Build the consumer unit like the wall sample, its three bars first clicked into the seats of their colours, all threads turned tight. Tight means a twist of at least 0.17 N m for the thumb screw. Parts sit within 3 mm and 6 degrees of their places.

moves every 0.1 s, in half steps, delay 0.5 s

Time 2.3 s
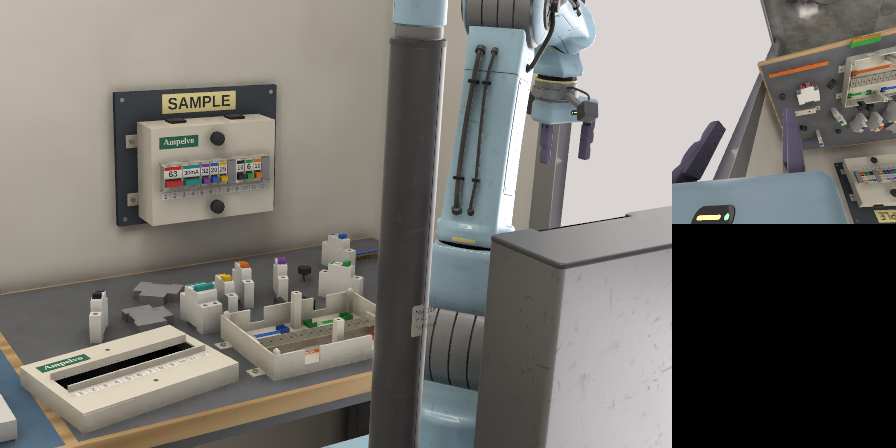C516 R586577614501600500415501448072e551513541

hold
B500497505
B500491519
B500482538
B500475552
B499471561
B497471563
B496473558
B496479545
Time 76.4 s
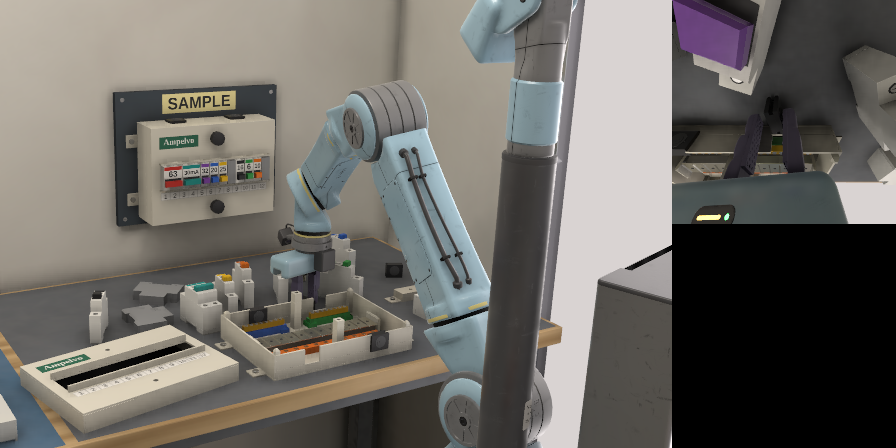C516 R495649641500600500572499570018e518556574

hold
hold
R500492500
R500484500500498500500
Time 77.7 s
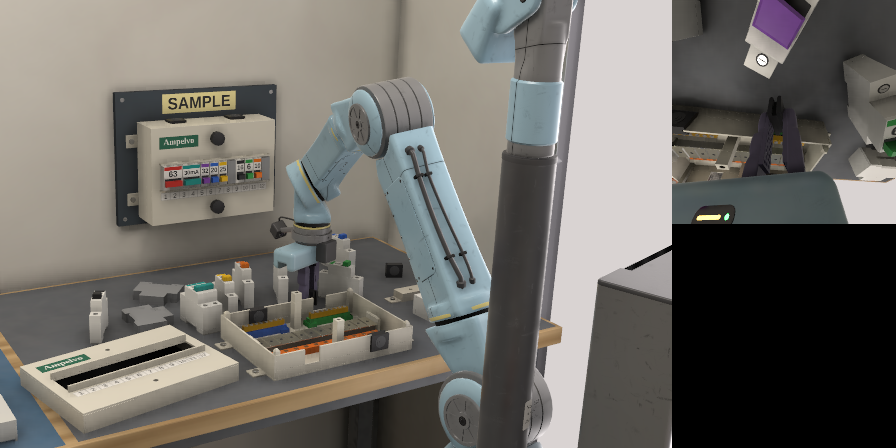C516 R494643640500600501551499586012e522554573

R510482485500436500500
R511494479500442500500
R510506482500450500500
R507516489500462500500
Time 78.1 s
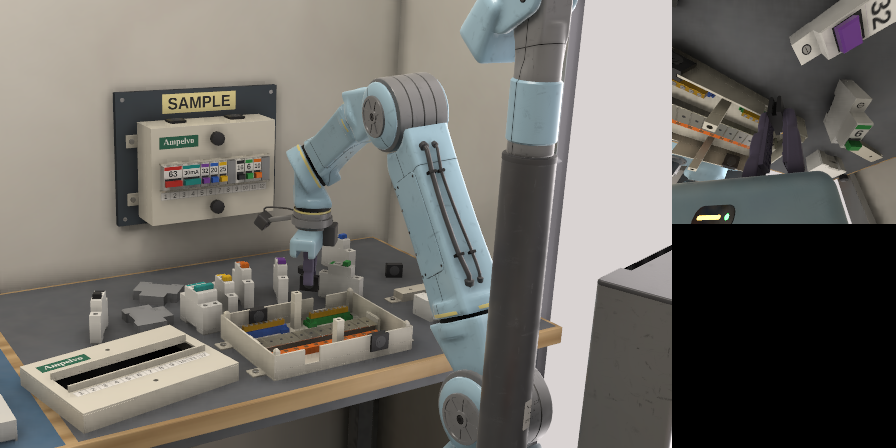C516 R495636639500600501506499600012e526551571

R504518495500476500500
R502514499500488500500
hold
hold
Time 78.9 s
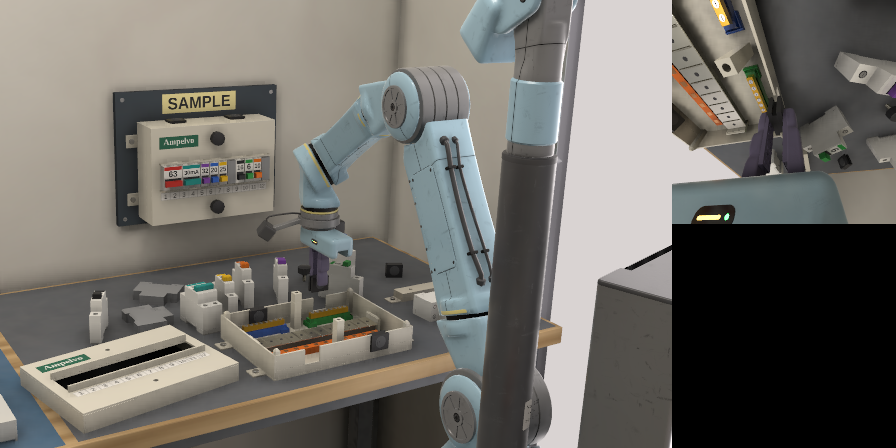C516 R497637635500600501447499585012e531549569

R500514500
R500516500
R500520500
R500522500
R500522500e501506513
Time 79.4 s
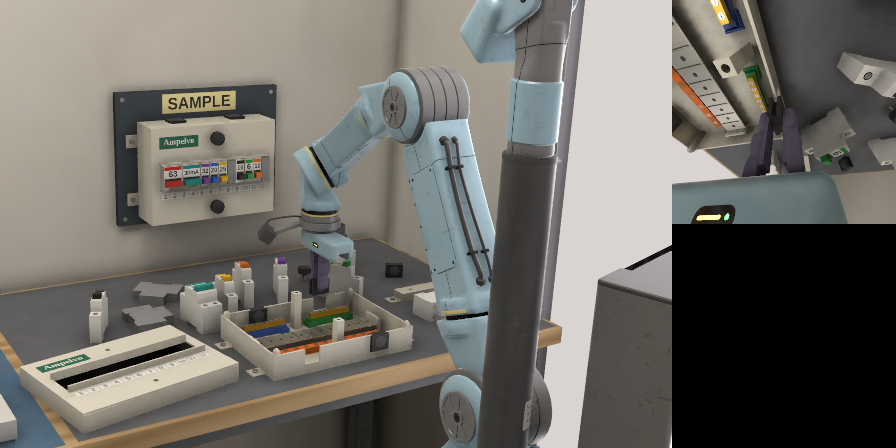C516 R498638635500600501447499585012e531549570

R500520500
R500514500
R500508500
R500502500
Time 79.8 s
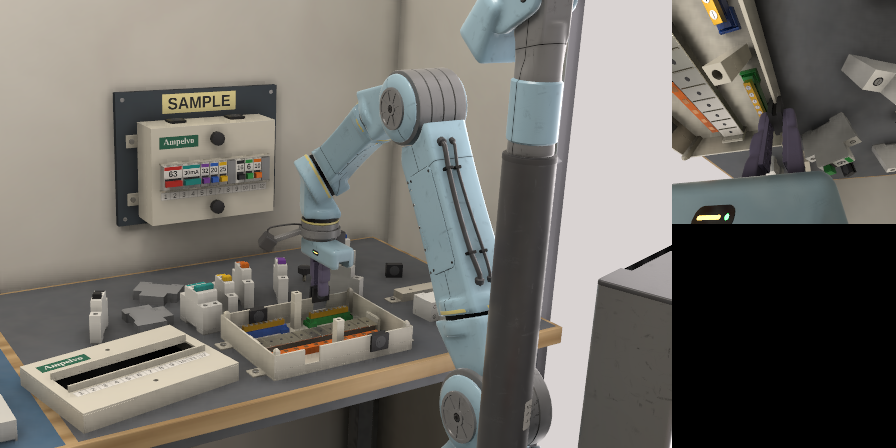C516 R498642635500600501447499585012e530550571

hold
hold
R498502501500500500510
R498502504500500500507
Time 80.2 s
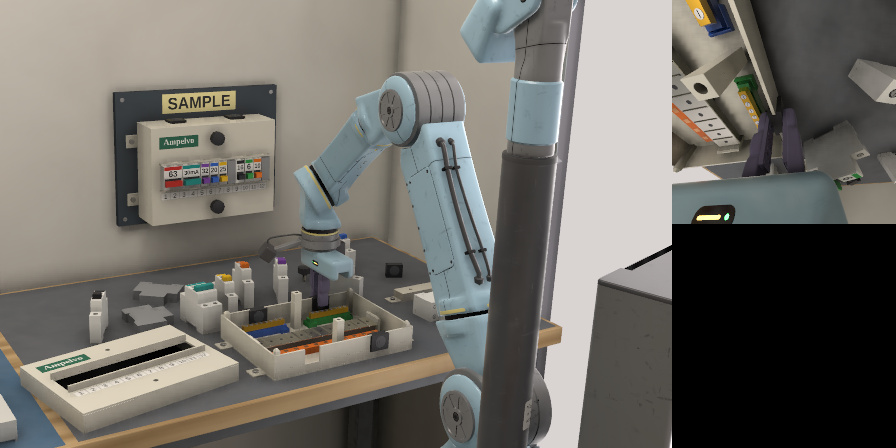C516 R498646635500600501447499585012e530551573

hold
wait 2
R500500500
hold
hold
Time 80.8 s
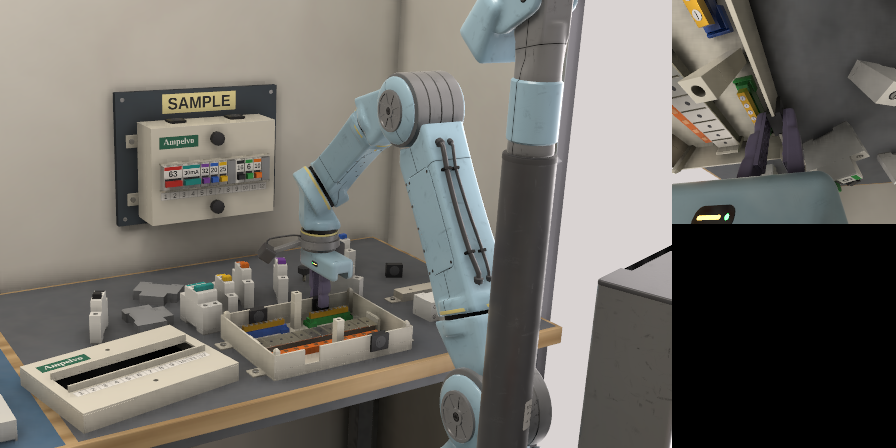C516 R498646635500600501447499585019e530551574

R500476500
R500452500500500500506
R502436503500502500500
R507436512499504498500
R526448543500510500500
R545466571500516500500
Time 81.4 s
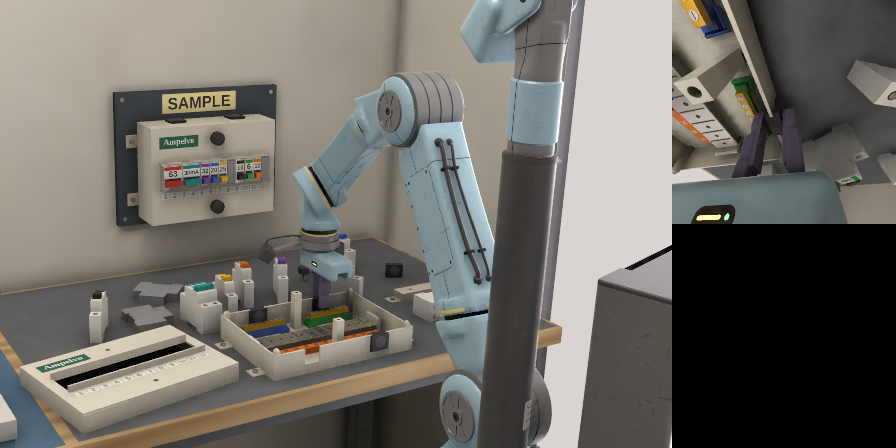C516 R498644635500600501447499585019e530551573

R555482588500518500500
R556490590500518500500
R557498591500518500500
R556500593501516502500
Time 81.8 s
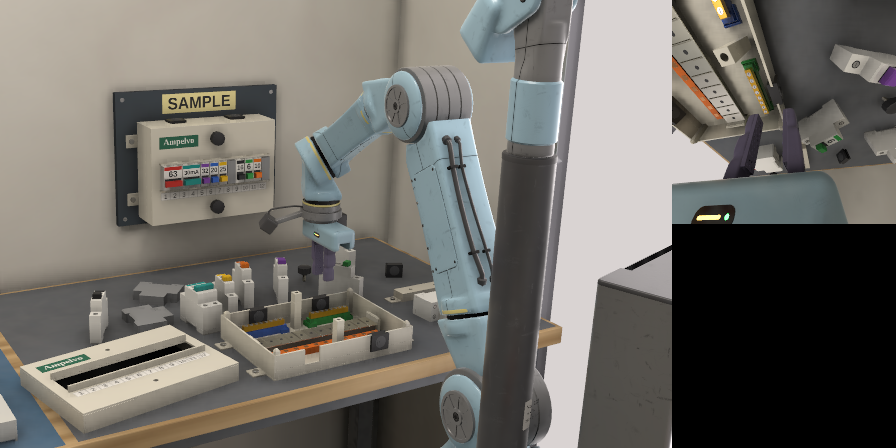C516 R500631639500600501451499587025e533549570

R557500591501516502500
R556504590500518500500
R556510590500518500500
R555518588501516502500
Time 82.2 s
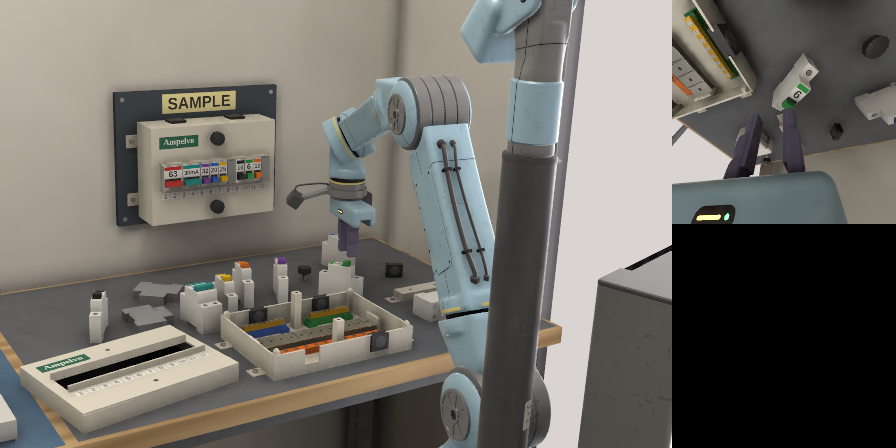C516 R511628656501600501461500592025e534553579

R549532578501516502500
R540546567500516500500
R525550541502512499500e516546537
R510542517502506499500e511520514
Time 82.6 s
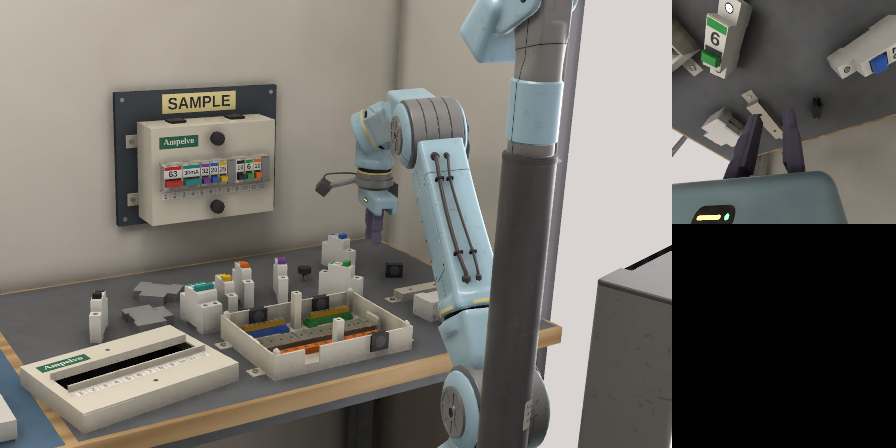C516 R525629678501600500475500597025e536566598

R502522503
R498510501
hold
hold
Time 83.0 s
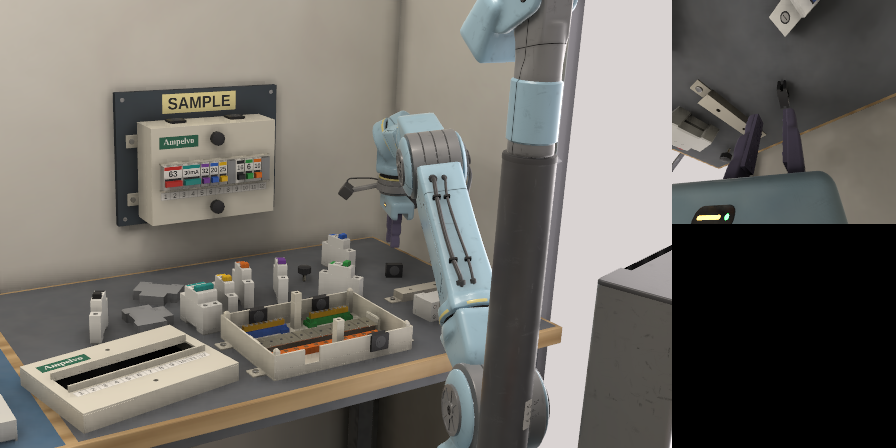C516 R534638691500600500486500599025e540580610

R502516499500506500500
R505528497500508500500
R503532498500506500500
R502526499
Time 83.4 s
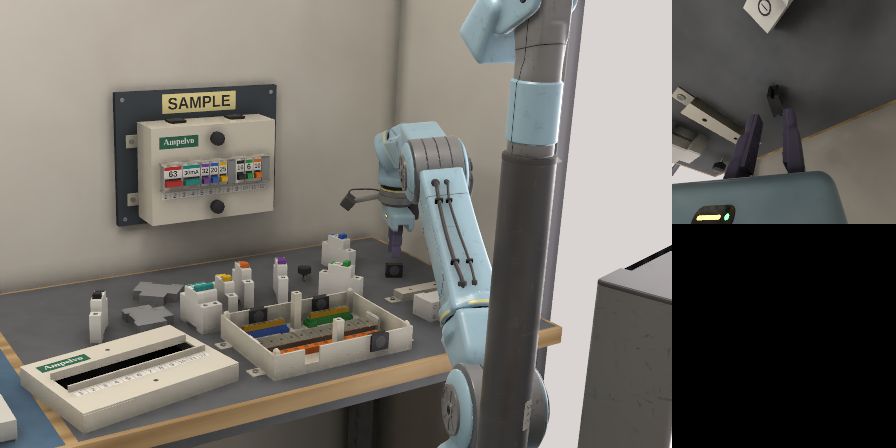C516 R534641692501600501486499599025e541581611

R500520500
R499514498500500500483
hold
R501502497
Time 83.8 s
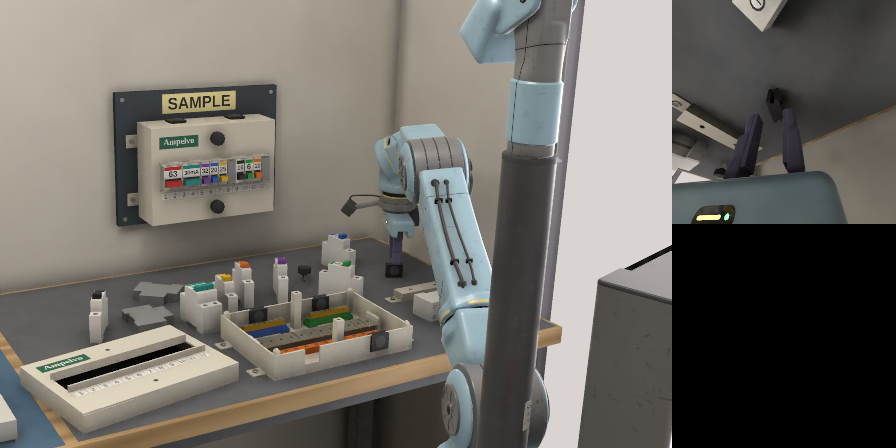C516 R535645692501600501490499600025e540581611

R501500497
hold
hold
R500500500500500500495
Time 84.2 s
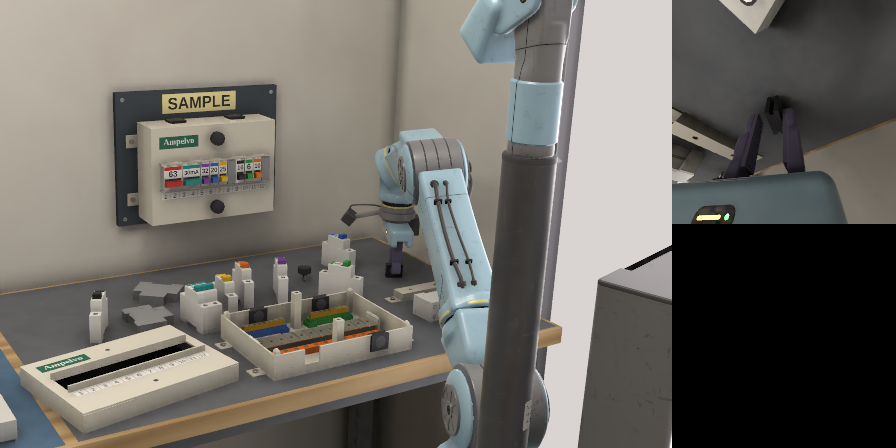C516 R535649691501600501491499600022e540581611

hold
hold
R500492500
R499482498
R498460492500496500500
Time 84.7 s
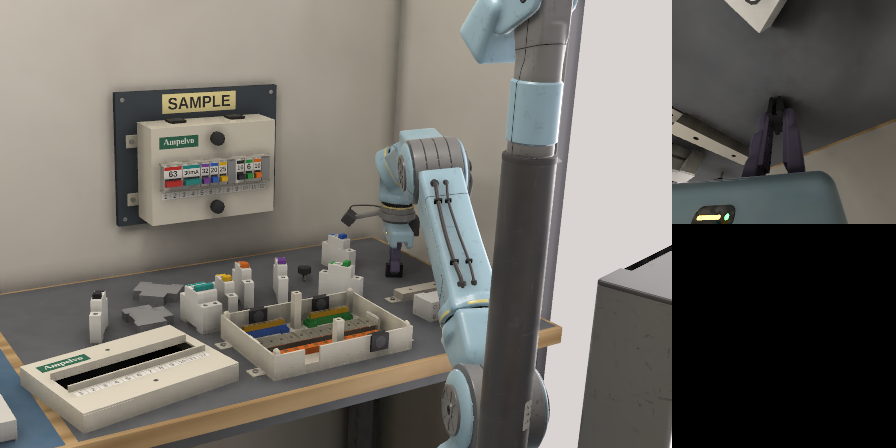C516 R535649691501600501491499600012e540581611

R492442484500494500500
R484426458500490500500
R474422429500488500500
R464438402500488500500
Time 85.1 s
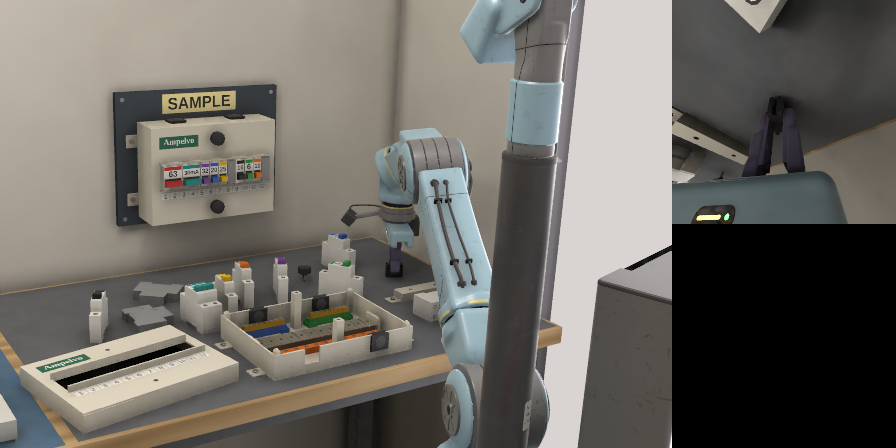C516 R535648691501600501491499600012e540580610

R461462388499486498500
R460484384499486498500
R460494379498488501500
R460500379498488501500
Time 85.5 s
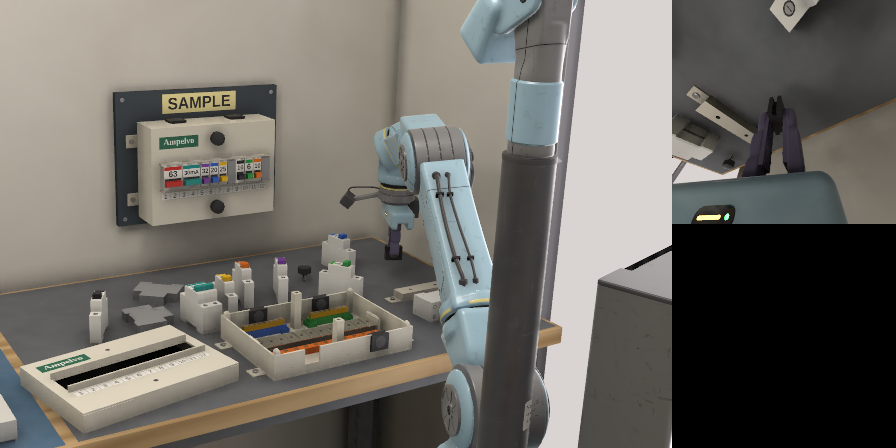C516 R532635685500600501485499599012e539569601

R457500379499486498500
R458500380499486498500
R459500378499486498500
R460500379498488501500
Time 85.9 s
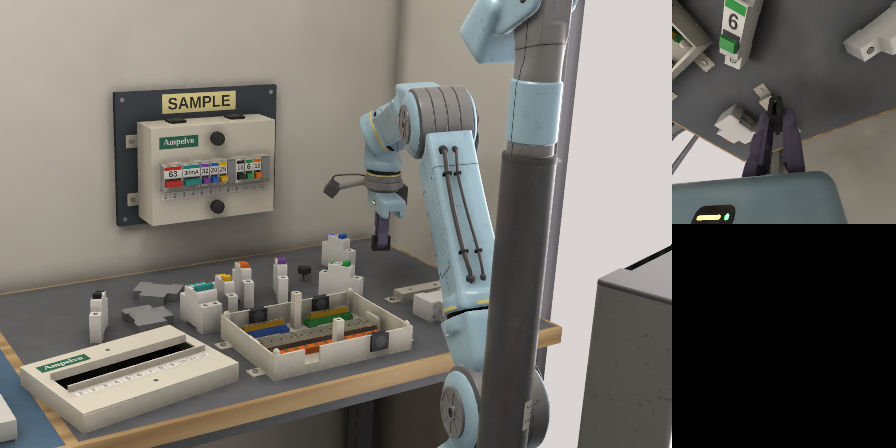C516 R524627661501600502476498597012e538553580

R458500380498488501500
R460500384499488498500
R458500380499486498500
R459500378500486500500
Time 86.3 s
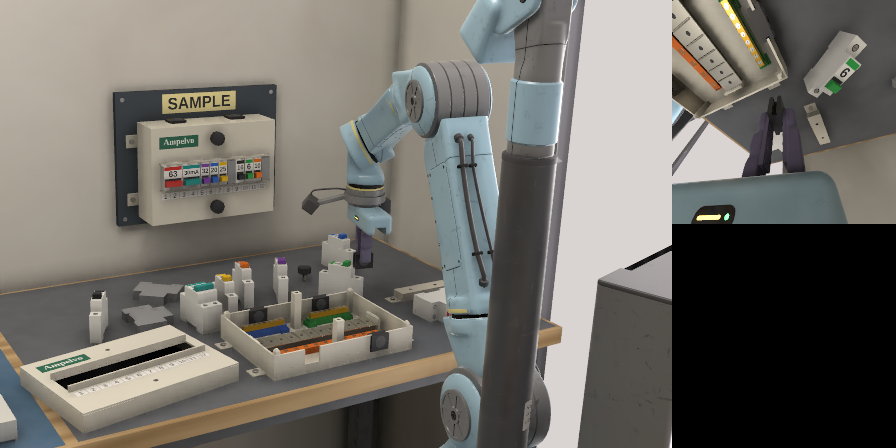C516 R514627634501600502466499594012e539544560

R461504386498488501500
R464514398498488501500
R472526419500490500500
R484536454
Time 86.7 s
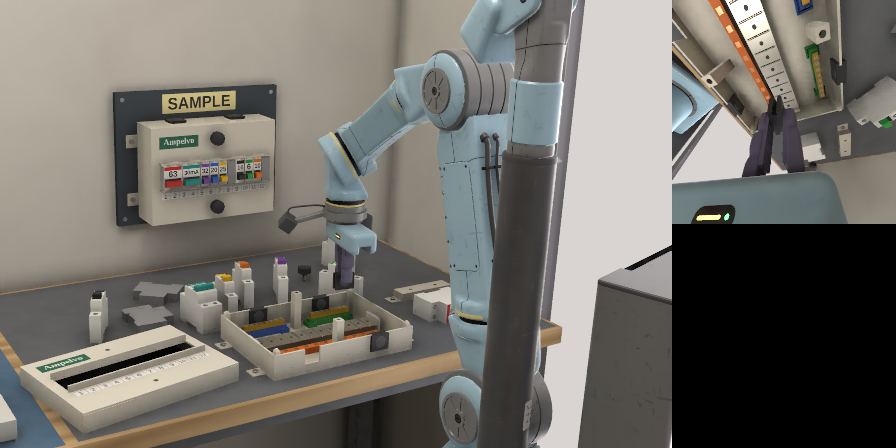C516 R505627608501600502457499590012e544539544

R494540487
R500528500
hold
hold
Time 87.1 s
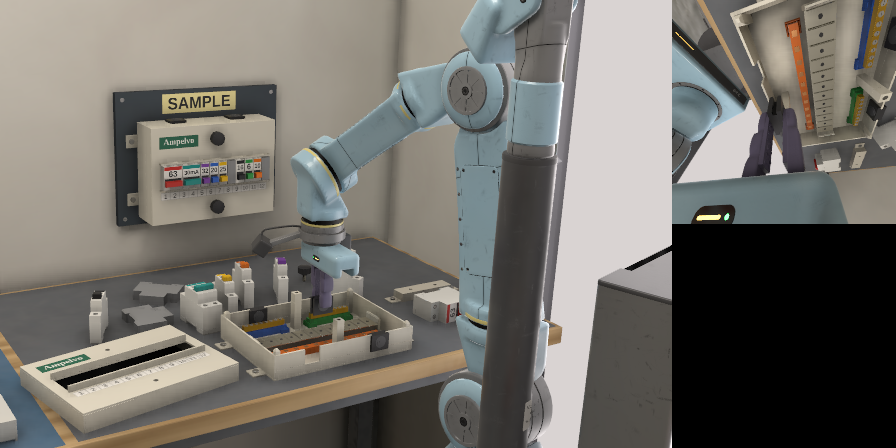C516 R497630585500600502449499586012e548538535

hold
hold
hold
R498508501497498499500
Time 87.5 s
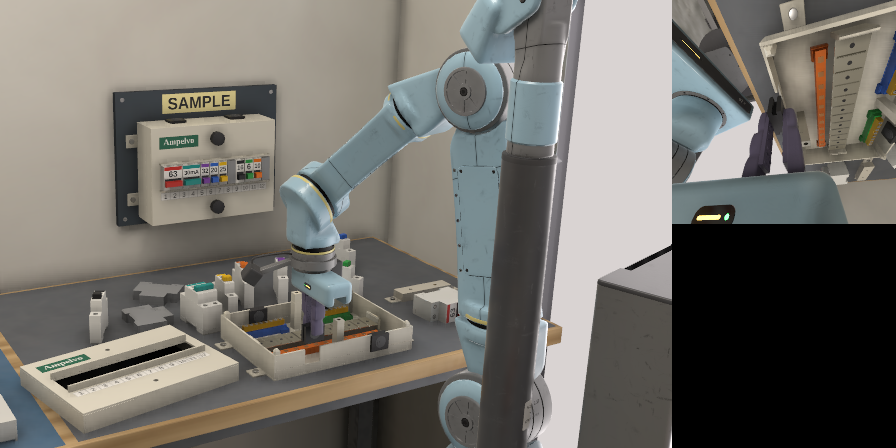C516 R495636581500600502448499585012e546538537

R496514500
R497516502
R500514500
R500518500
R500522500
R498524501
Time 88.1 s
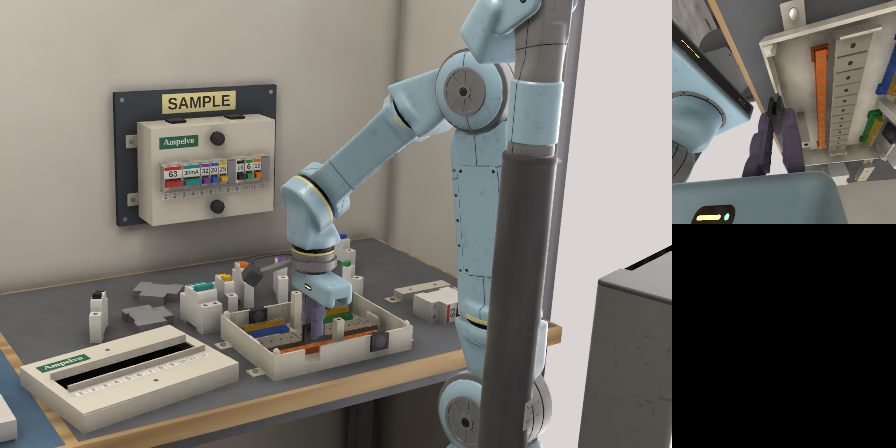C516 R495637581500600501447499585012e545538537

R498522501
R498518501
R498514501
R498508501
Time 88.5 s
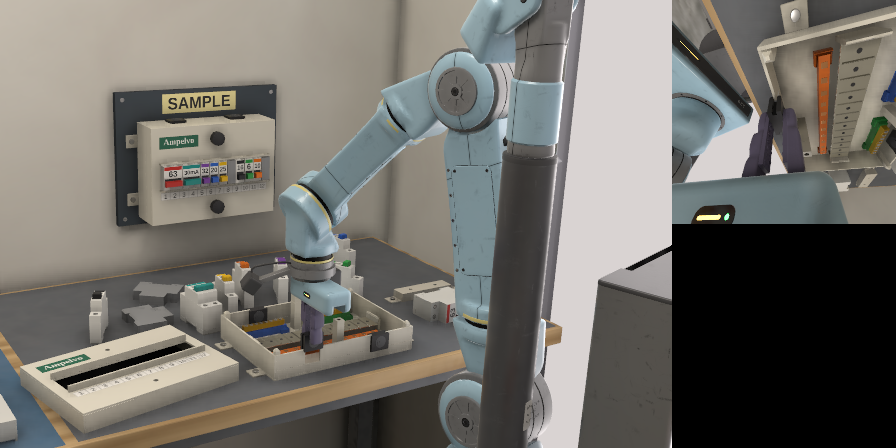C516 R495641581500600500447500585012e543539540

hold
hold
R498502504500500500510
R498502504500500500507
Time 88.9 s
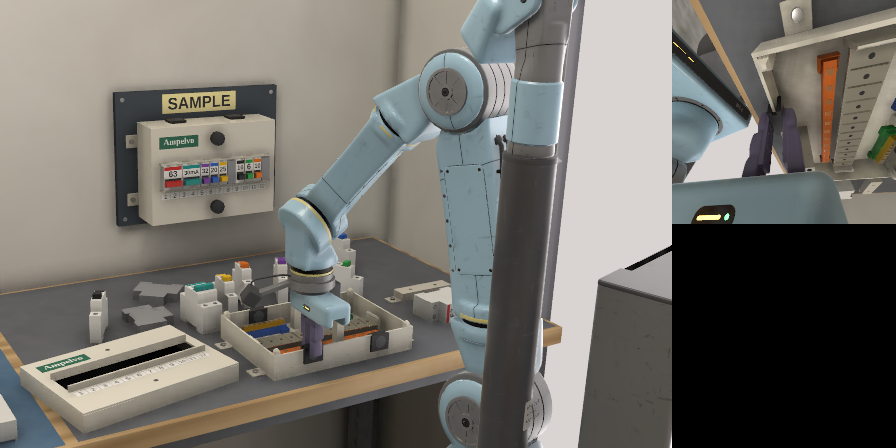C516 R495645581500600500447500585012e540539542

hold
hold
R500500500
hold
hold
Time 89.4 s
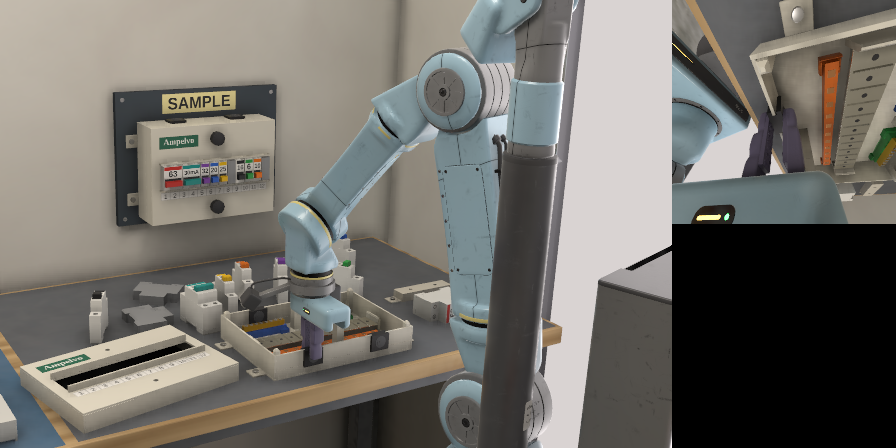C516 R495646582500600500447500585015e540539543

hold
hold
R500478500
R500454500500500500538
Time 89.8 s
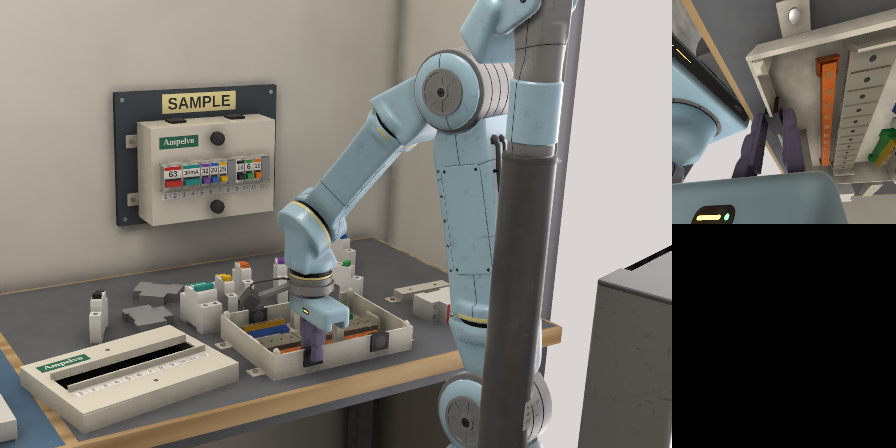C516 R495646582500600500447500585019e540539543

R500438500
R501436502500498500500
R511444510504490502500
R522458522505480504500
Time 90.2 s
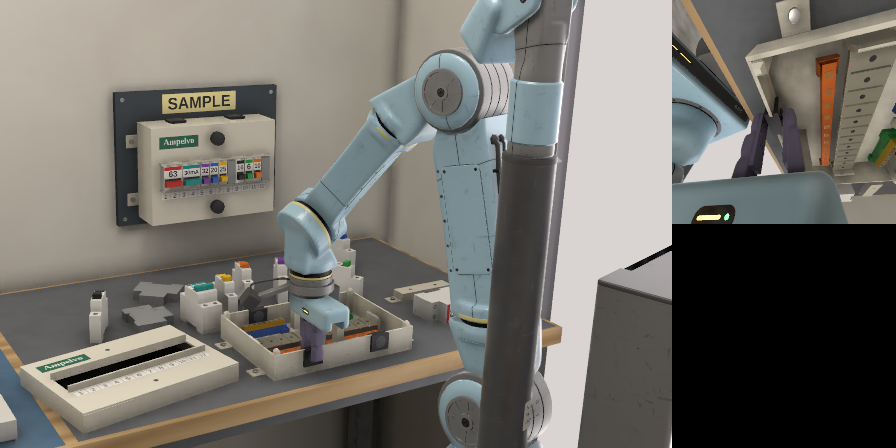C516 R495646582500600500447500585019e541539542

R539474537508468505500
R554488551513456506500
R565496561516448507500
R571498567518442506500
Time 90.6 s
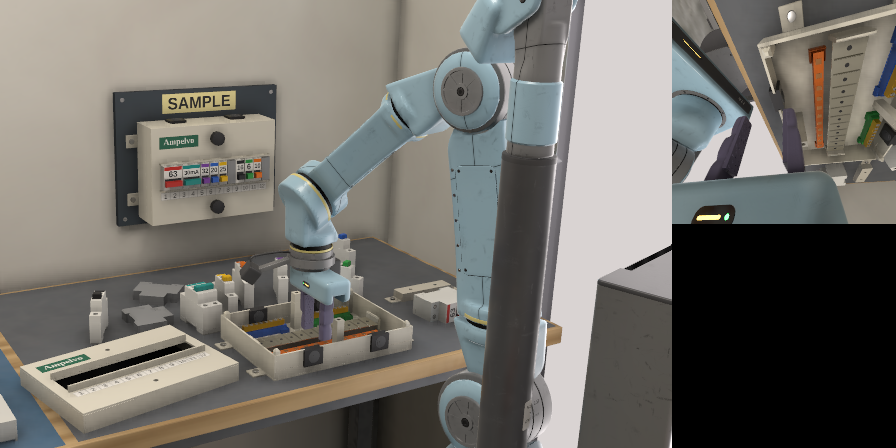C516 R495634582500600500447500585046e546538537

R573498571520442502500
R571498567520444502500
R564500564519448500500
R562500561521450499500
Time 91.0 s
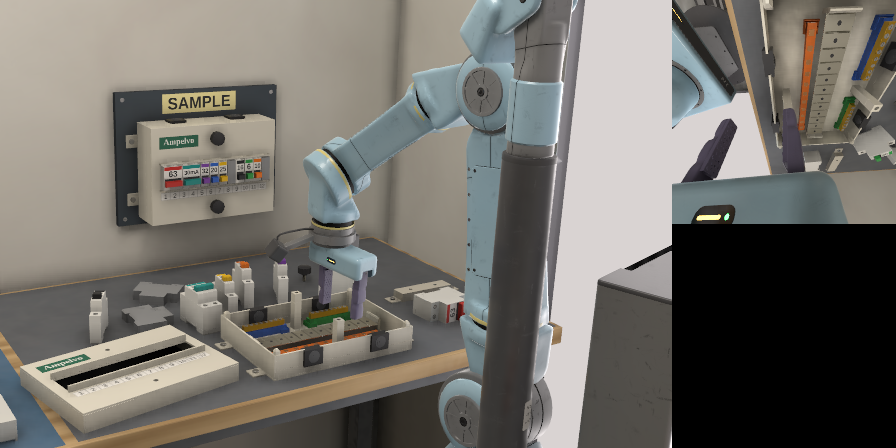C516 R503627589496600506429493570057e552537532

R555500553520456498500
R546500542517466497500
R538502536515470498500
R538502536513470499500
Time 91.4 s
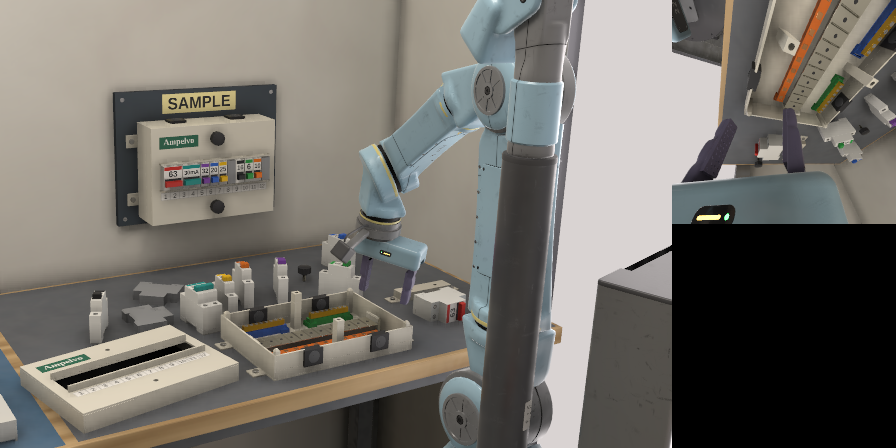C516 R521627606487598517405483527057e556537532

R538502536512472497500
R535504535514472496500
R537506534516472495500
R538508536514474496500
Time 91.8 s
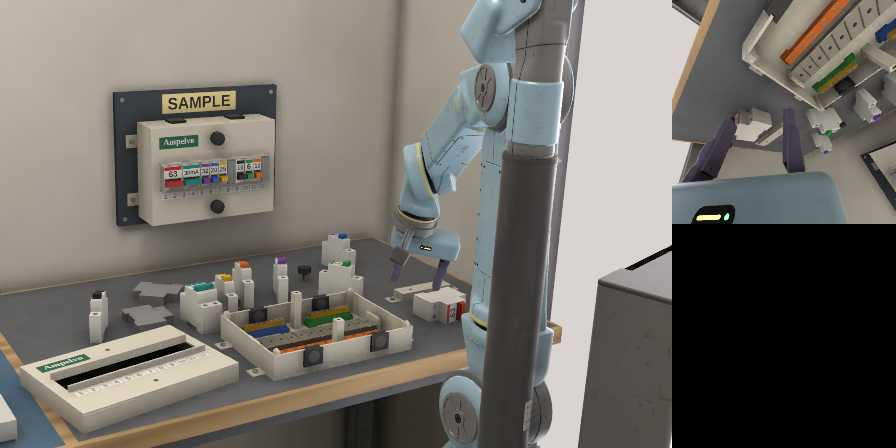C516 R532627616483595526402483496057e556537534

R533510531514476496500
R527516526514476496500
R525518522511478496500
R525520522511480496500
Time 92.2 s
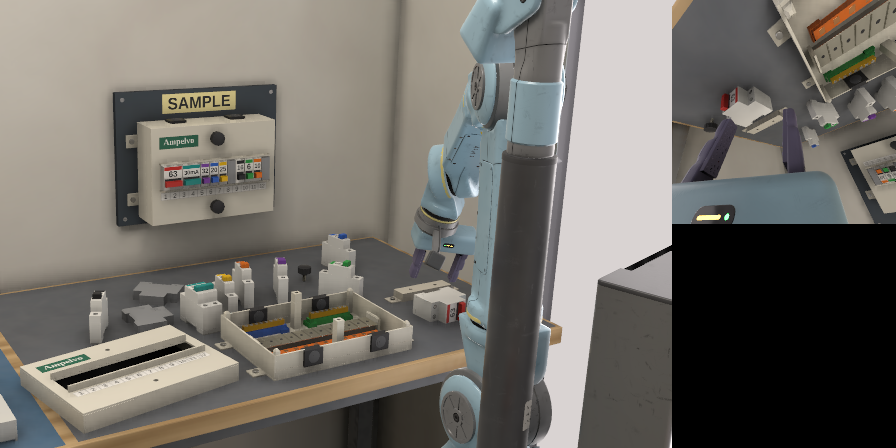C516 R540628623479593531405487473057e554538539

R520524518511482496500
R512532512511482496500
R504530507508488498500
hold
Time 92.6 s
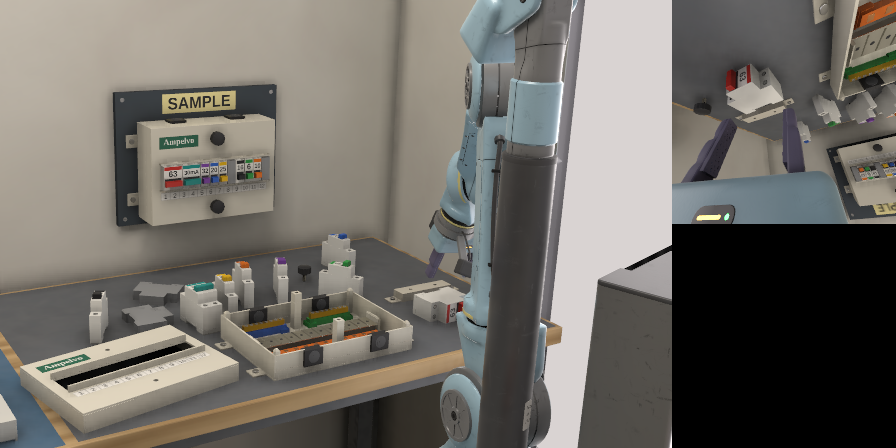C516 R547630630475590536411494455057e553539545

hold
R499500498
hold
R502512499500498500500
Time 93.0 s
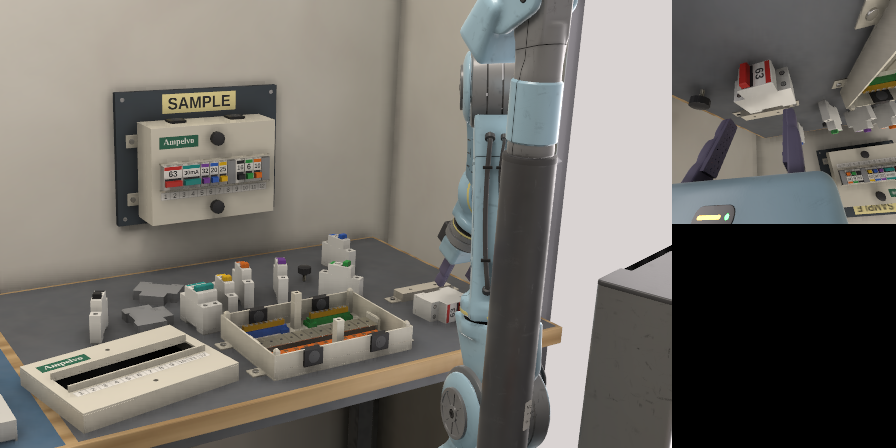C516 R551636633473588539418500443057e552540552

R503532498
R503546498
R502544499
R502536499
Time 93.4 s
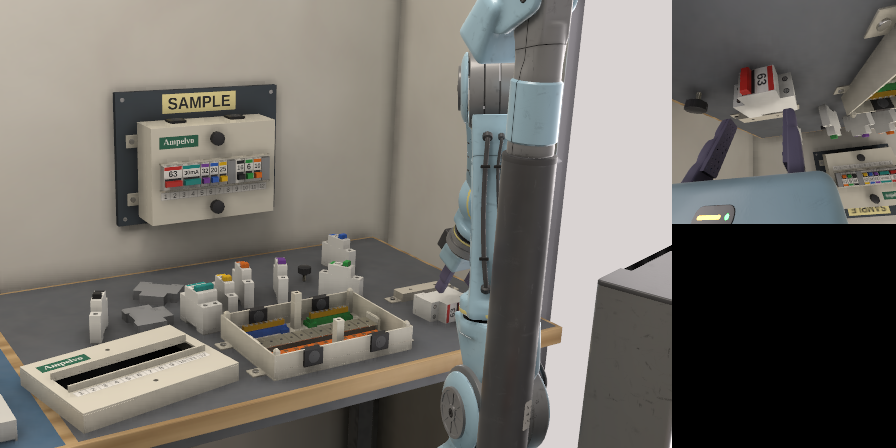C516 R551637633473588539418501443057e552540552

R500526500
R500516500500500500481
R503506501
R504500502
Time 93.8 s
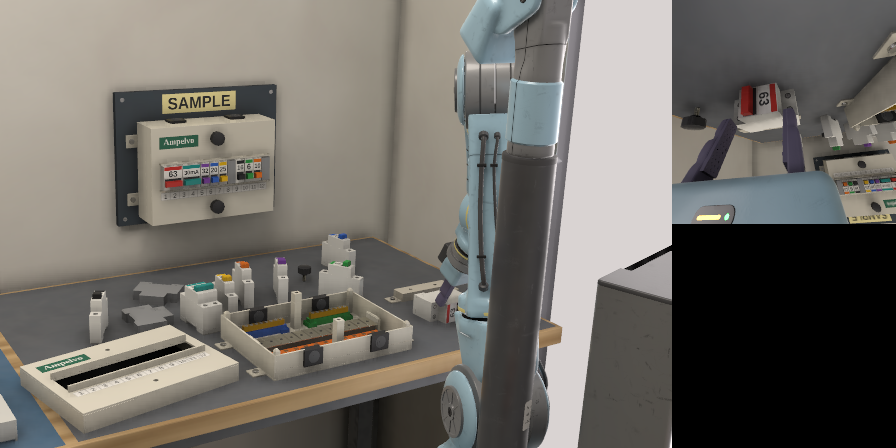C516 R551646633473588539419501442057e552542558

hold
hold
hold
hold
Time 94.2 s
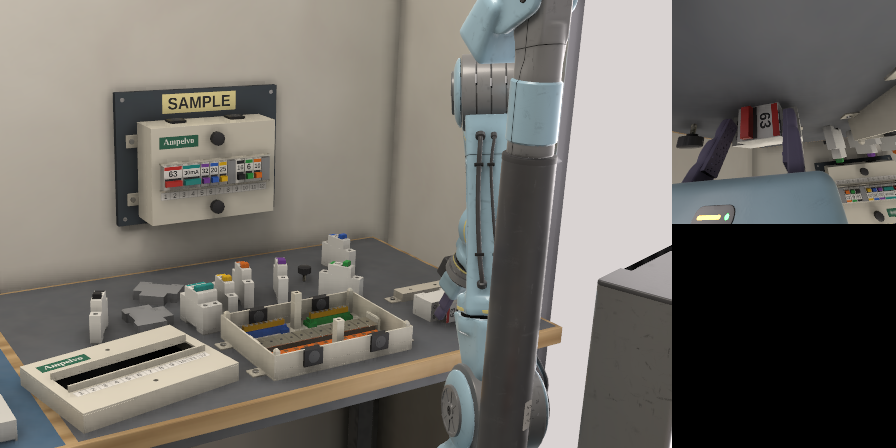C516 R552650633473588539419501442048e551543562

R500500500500500500490
hold
hold
R500492500
R499482498498500501500
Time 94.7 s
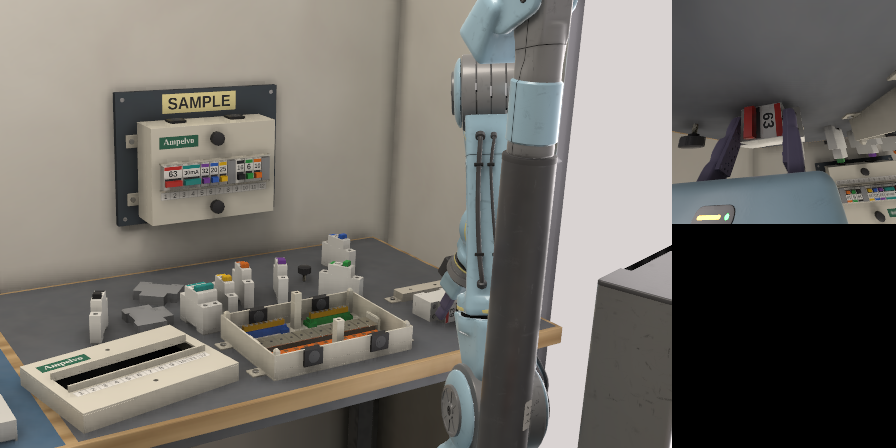C516 R552650633473588539419501442045e551543562

R491462496492508510500
R482446494482518520500
R473426486470526527500
R461416482462530530500
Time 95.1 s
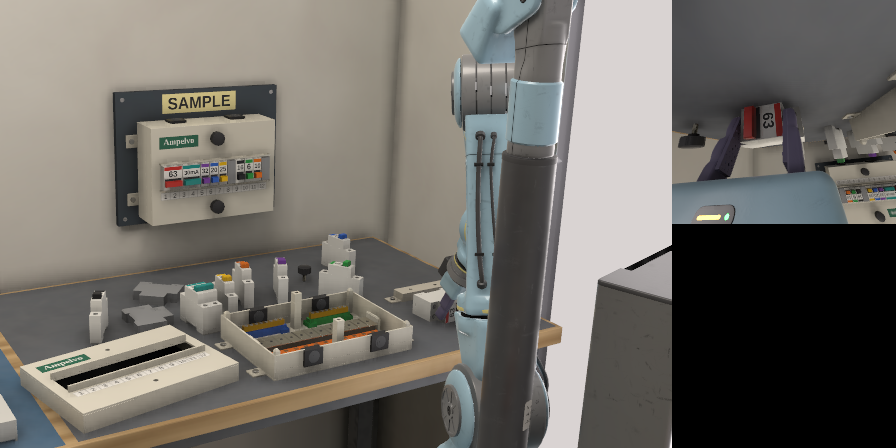C516 R552649633473588539419501442044e551543561

R445416475456532531500
R432424469453534531500
R416436462450536530500
R407452458448534527500
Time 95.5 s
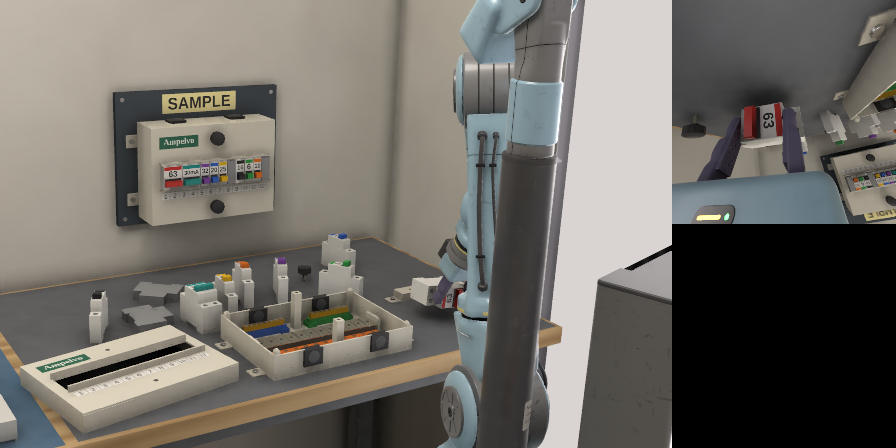C516 R549640632467589533414487450044e551541557

R399470456444534524500
R399482456445532521500
R395490454443530518500
R394496452439530516500
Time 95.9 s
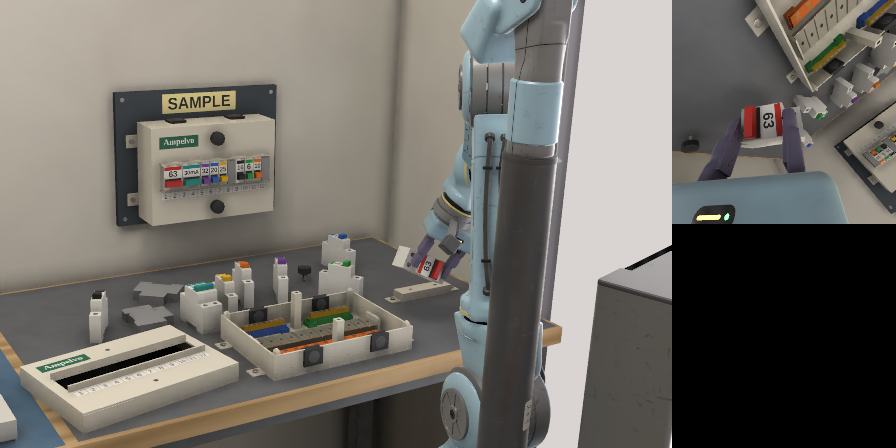C516 R534622625451586512413452488044e552539547

R395498454437528512500
R398498454437526508500
R398504454436524506500
R400512455437522503500
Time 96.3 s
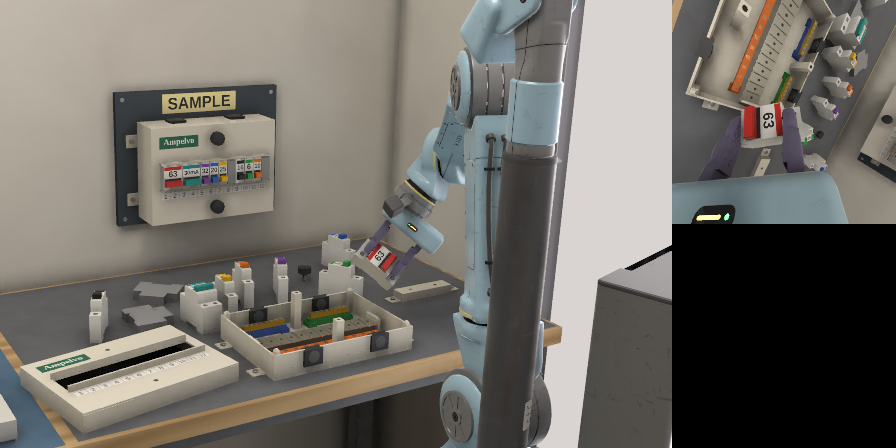C516 R515618617440580494422443525044e550539547

R411526460437518500500
R428536469443514499500
R453544480457512498500
R478544490471508499500
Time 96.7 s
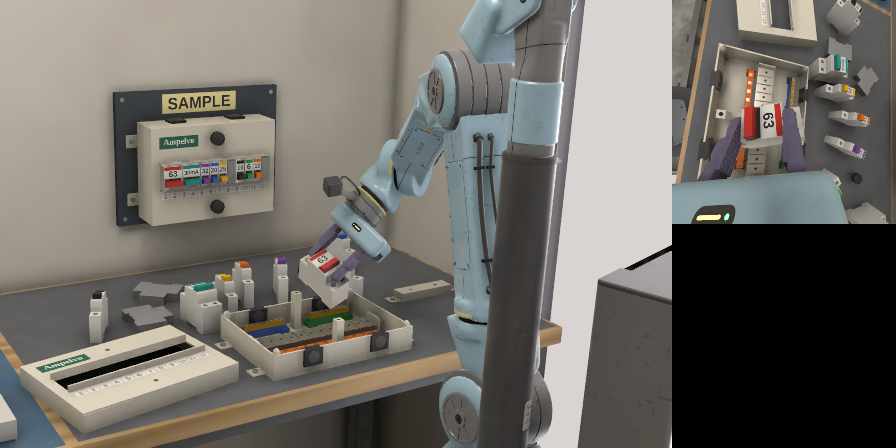C516 R490618606430565471437462568044e542541553

R493526497
R498510501496500500500
hold
hold
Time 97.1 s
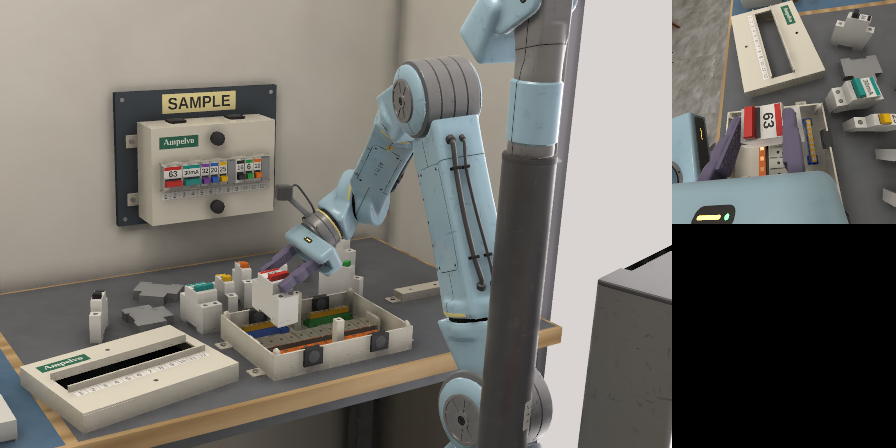C516 R475625599426551456446494584044e531546562

R502510499
R502522499
R503524501
R503520501
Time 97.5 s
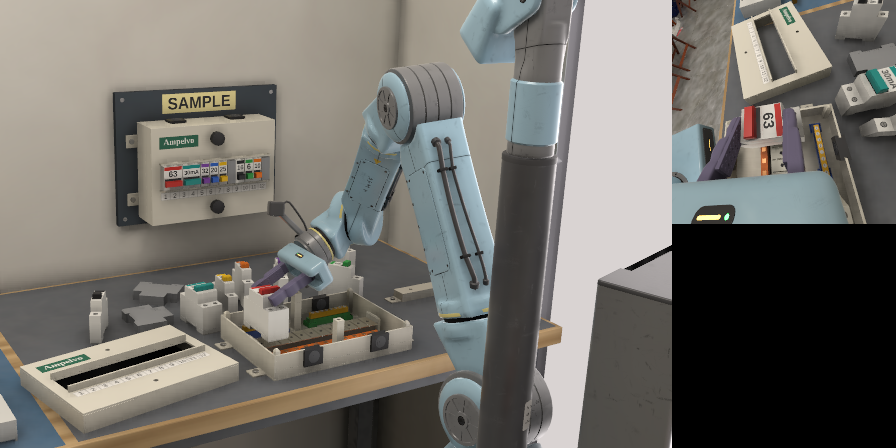C516 R474629599425548454447499585044e529548566

R500516500
R500514500
R502514499
R500518500499500498500
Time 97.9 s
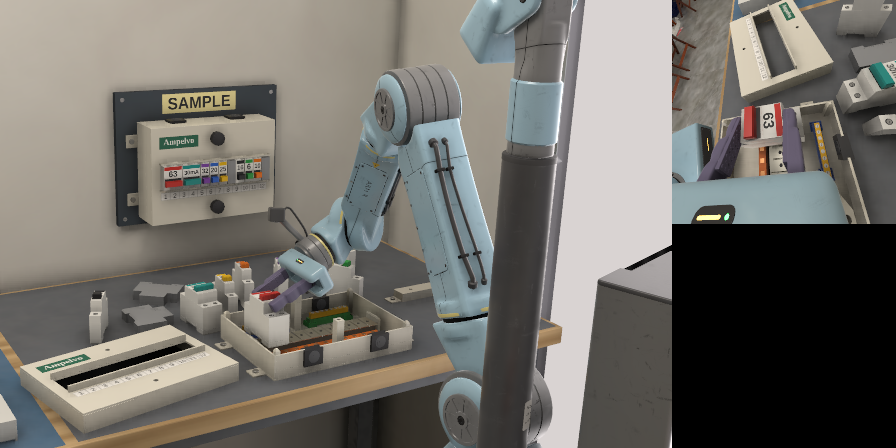C516 R474632599425548454447499585044e528549568

R500520500
R500518500
R499510498503500498500
R499502498
